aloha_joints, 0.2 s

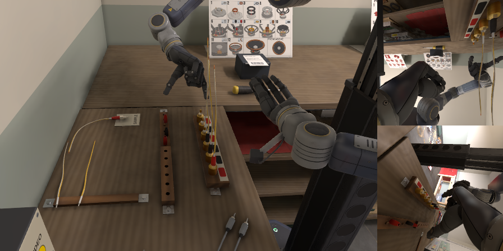R joints 64 94 -124 92 -22 73 -6, 350 -177 116, 25 75 -61, -95 31 -1, 72, tips 16 -12 123, 15 105 124, 7 44 74, -10 40 66, -22 39 59. L joints -44 -40 11 127 97 -56 124, 199 -59 196, 34 -82 46, 48 57 66, 0, tips 15 -41 123, 22 -51 126, 4 -50 125, -12 -51 122, -27 -53 109. Torso joints 627. Base. Camera 466 542 493, -14 -82 -56, -99 15 3
[-0.767, -0.700, 0.185, 2.212, 1.688, -0.972, 2.158, 0.00, 0.015, -0.041, 0.123, 0.022, -0.051, 0.126, 0.004, -0.050, 0.125, -0.012, -0.051, 0.122, -0.027, -0.053, 0.109, 1.115, 1.633, -2.169, 1.614, -0.386, 1.273, -0.097, 0.75, 0.016, -0.012, 0.123, 0.015, 0.105, 0.124, 0.007, 0.044, 0.074, -0.010, 0.040, 0.066, -0.022, 0.039, 0.059, 0.627, 0.000, 0.000, 0.000]

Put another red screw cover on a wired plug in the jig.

[-0.767, -0.699, 0.186, 2.211, 1.688, -0.973, 2.159, 0.00, 0.015, -0.044, 0.123, 0.021, -0.048, 0.125, 0.005, -0.049, 0.124, -0.012, -0.051, 0.122, -0.027, -0.053, 0.109, 1.091, 1.618, -2.173, 1.569, -0.394, 1.308, -0.114, 0.51, 0.016, 0.006, 0.125, 0.015, 0.088, 0.126, 0.007, 0.044, 0.073, -0.010, 0.040, 0.065, -0.021, 0.039, 0.059, 0.627, 0.000, 0.000, 0.000]
